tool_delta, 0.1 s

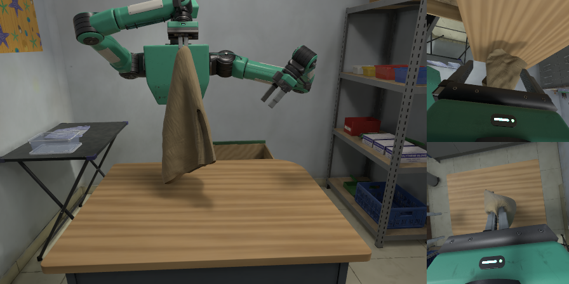R -107 33 1091, 3 84 -54, -100 -1 -7, 5. L 209 217 1127, -63 77 -5, 8 0 -100, 110. Base. Camera 1347, -1 32 95, 100 2 0

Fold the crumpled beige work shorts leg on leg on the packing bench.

R527501469500503500495 L489497486500493501500 B500500500
